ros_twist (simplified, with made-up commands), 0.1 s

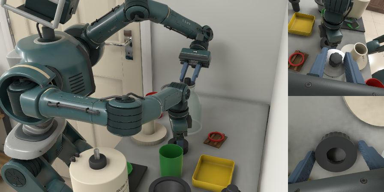R 460 -33 18, 0 0 -100, -22 97 0, 86. L 481 120 205, -23 -80 -55, -96 27 1, 33. Base. Camera 535 -954 697, -18 87 -46, 98 18 -4

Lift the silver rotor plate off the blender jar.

right_twist: {linear: {x: 0.000, y: 0.000, z: 0.000}, angular: {x: 0.00, y: 0.00, z: 0.00}}
right_gripper: {position: 0.086}
left_twist: {linear: {x: -0.001, y: -0.004, z: -0.004}, angular: {x: 0.00, y: 0.00, z: 0.00}}
left_gripper: {position: 0.000}
cmd_vel: {linear: {x: 0.000, y: 0.000}, angular: {z: 0.00}}
